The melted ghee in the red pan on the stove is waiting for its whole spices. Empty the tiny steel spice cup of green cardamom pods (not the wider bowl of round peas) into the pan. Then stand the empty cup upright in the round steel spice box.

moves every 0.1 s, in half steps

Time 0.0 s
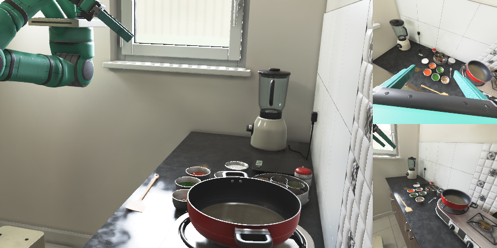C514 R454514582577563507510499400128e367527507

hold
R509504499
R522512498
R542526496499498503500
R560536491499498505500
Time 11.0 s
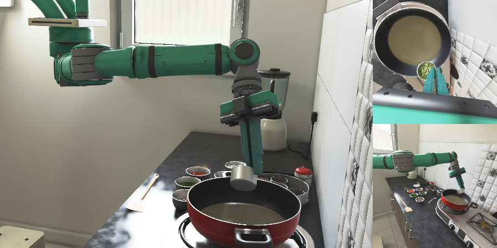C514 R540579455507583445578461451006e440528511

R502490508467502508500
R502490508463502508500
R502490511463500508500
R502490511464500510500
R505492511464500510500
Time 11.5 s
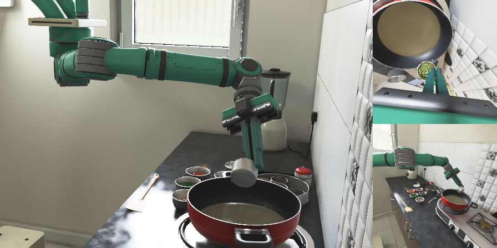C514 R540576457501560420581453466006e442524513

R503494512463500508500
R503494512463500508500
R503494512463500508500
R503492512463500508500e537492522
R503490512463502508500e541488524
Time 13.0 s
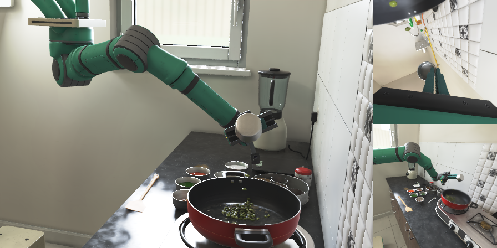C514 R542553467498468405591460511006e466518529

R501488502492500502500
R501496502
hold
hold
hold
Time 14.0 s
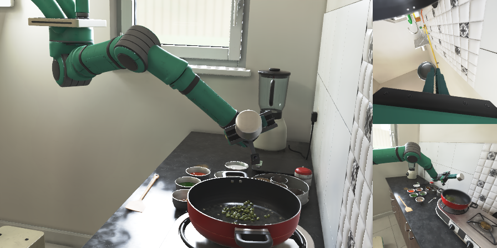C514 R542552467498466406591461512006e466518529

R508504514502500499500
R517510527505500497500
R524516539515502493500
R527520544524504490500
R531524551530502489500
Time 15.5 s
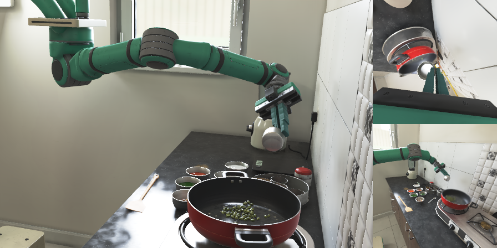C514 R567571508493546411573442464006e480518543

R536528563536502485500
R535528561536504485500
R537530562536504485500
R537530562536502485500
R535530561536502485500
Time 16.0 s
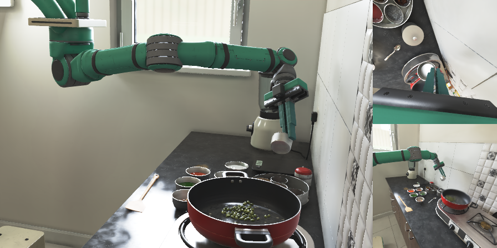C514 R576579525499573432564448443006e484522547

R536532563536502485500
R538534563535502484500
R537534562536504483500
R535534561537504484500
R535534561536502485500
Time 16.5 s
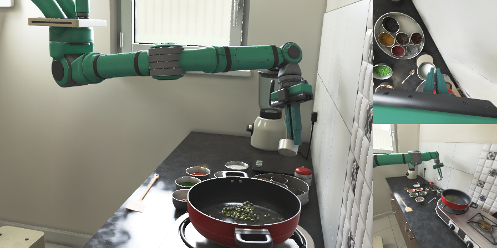C514 R586588542508591460556462426006e486528548

R536536563535502484500
R535538561535502484500
R534542556536502485500
R533544555537504484500e494554487
R530546554537504484500e491560485
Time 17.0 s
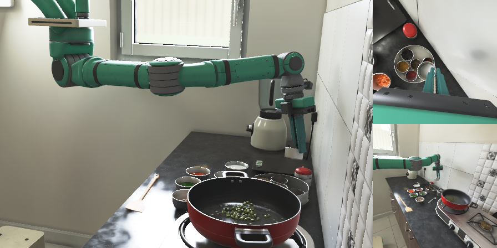C514 R595599558521597491549482415006e486539546

R527548549535502484500
R525552545535502484500
R523558538531502486500
R519560531524502490500
R512554521513502494500
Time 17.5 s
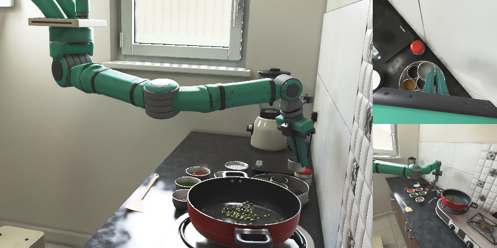C514 R601614569532593516546500411006e483555543

R506546510
R502536503
R500524500
R500512500
hold
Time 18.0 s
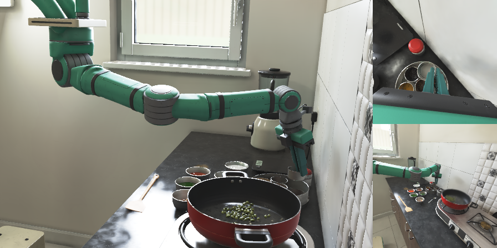C514 R601621569532593517546500411006e483560544

hold
hold
hold
hold
hold
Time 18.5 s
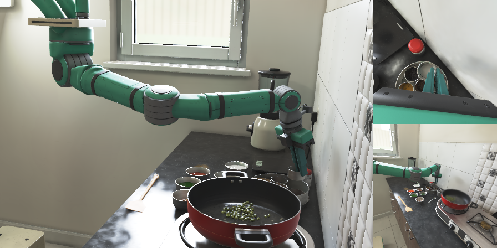C514 R601621569532593517546500411006e483560544

hold
hold
hold
hold
hold
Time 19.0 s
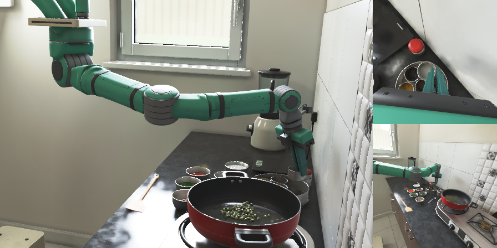C514 R601621569532593517546500411006e483560544

hold
hold
hold
hold
hold
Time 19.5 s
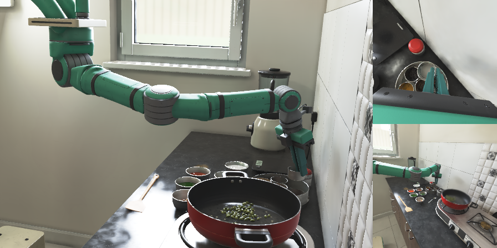C514 R601621569532593517546500411006e483560544

R498512501500498500500
R499524503500496500500
R499532503
R500534500
R500536500
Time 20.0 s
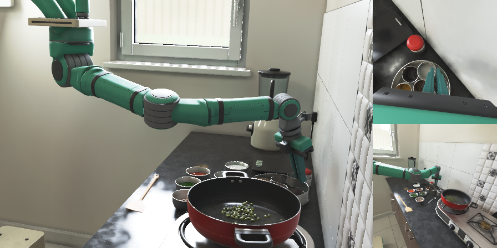C514 R601629570532593517547500412006e482563544

R500534500
R500528500
R500524500
R501518502
R501514502
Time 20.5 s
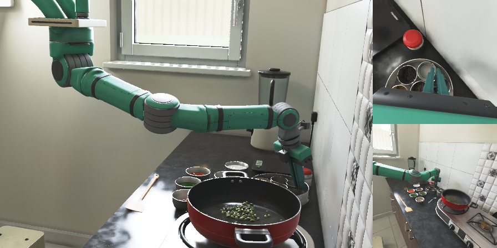C514 R601635570532593517548500412006e482567545

hold
hold
hold
hold
hold
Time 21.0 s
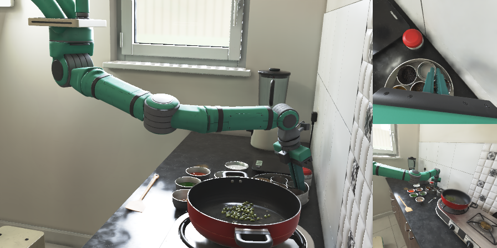C514 R601636570532593517548500412006e482567545

R500500500500500500510
R500500500500500500507
R499498498
R499488498
R496474498
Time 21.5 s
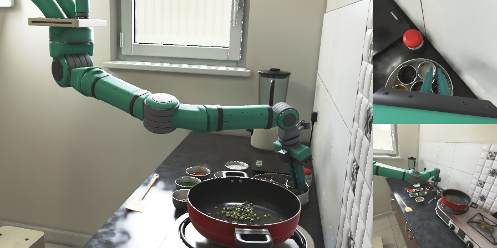C514 R601634570532593517547500412013e482567545

R493458497
R488446496
R479434496
R467426496500500500540
R450432502500500500540
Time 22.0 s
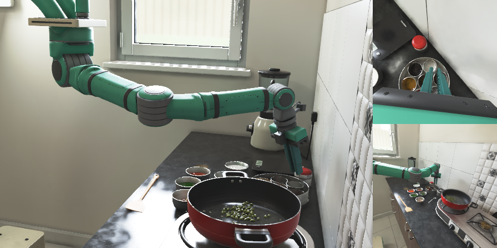C514 R595618569533593517547499412013e478560538

R436444506501498502540e454490451
R426456512501498502540
R422464515501500502540
R426468512501500502540
R434474510503500501540
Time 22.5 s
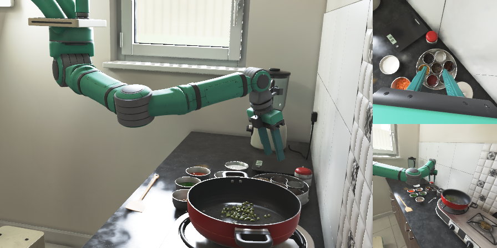C514 R575607572533593517547499412053e465557525

R449480508501500502540
R465486507501500502540
R483492506501498502536
hold
R500500500
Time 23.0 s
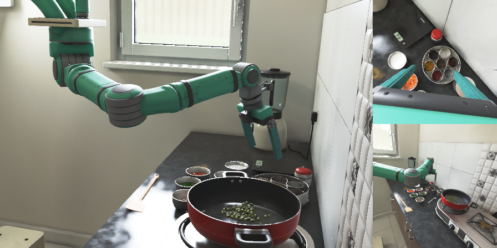C514 R569604573532593517548500412128e459557521

R499500498
R501500497
hold
hold
hold
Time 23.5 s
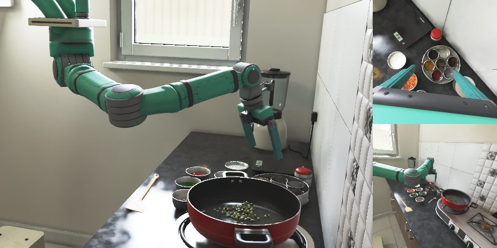C514 R569604572532593517548500412128e459557521

R499500503
hold
hold
hold
hold
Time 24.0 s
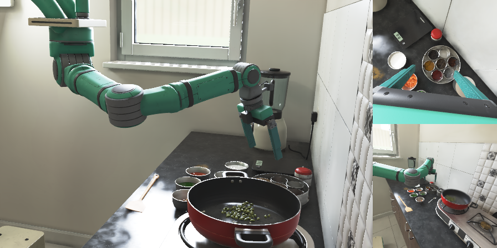C514 R569604573532593517548500412128e460557521

hold
hold
hold
hold
hold
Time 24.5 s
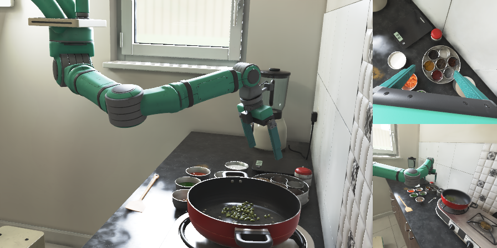C514 R569604573532593517548500412128e460557521

hold
hold
hold
R500500500
hold
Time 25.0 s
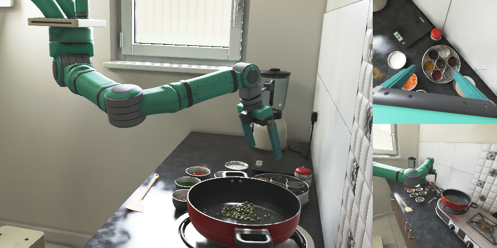C514 R569604572532593517548500412128e459557521

hold
hold
hold
R501500502
hold
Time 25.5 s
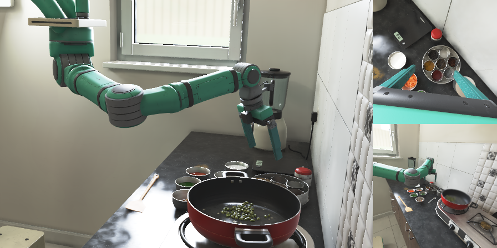C514 R569604573532593517548500412128e459557521

hold
hold
hold
hold
hold
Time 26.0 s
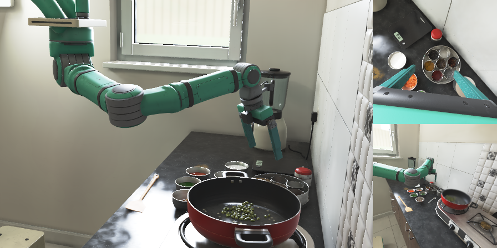C514 R569604573532593517548500412128e460557521

hold
hold
hold
hold
hold
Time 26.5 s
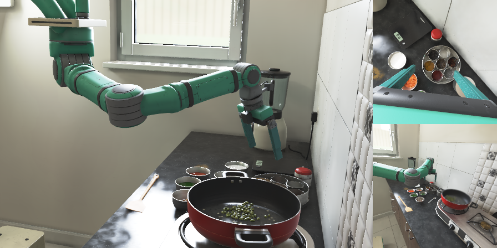C514 R569604573532593517548500412128e460557521

hold
hold
R499498498
hold
R499500498
R499500498
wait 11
R502500503
done
